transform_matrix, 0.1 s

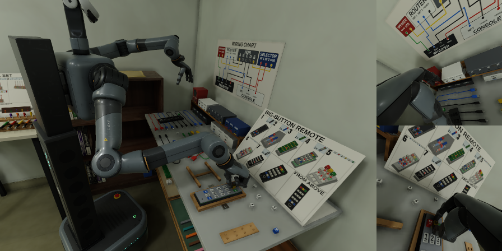R 301 -667 45, 3 -1 -100, 74 -67 3, 3, tips 16 32 124, 24 58 125, 6 44 72, -13 40 64. L 601 -80 305, 0 0 -100, -100 0 0, 96, tips 17 13 122, 29 -106 123, 6 -107 125, -18 -107 121. Camera -232 -870 555, 67 59 -44, 68 -73 6
right matrix: 0.672 0.740 0.032 0.301 0.741 -0.672 -0.014 -0.667 0.011 0.033 -0.999 0.045; gripper: 0.003; thumb: 0.016 0.032 0.124; index: 0.024 0.058 0.125; middle: 0.006 0.044 0.072; ring: -0.013 0.040 0.064
left matrix: 0.000 -1.000 0.000 0.601 -1.000 0.000 0.000 -0.080 0.000 0.000 -1.000 0.305; gripper: 0.096; thumb: 0.017 0.013 0.122; index: 0.029 -0.106 0.123; middle: 0.006 -0.107 0.125; ring: -0.018 -0.107 0.121

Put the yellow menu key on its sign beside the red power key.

right matrix: 0.672 0.740 0.032 0.301 0.741 -0.671 -0.014 -0.668 0.011 0.033 -0.999 0.045; gripper: 0.005; thumb: 0.017 0.031 0.124; index: 0.024 0.061 0.125; middle: 0.006 0.044 0.073
left matrix: 0.001 -1.000 0.000 0.601 -1.000 -0.001 0.000 -0.080 0.000 0.000 -1.000 0.305
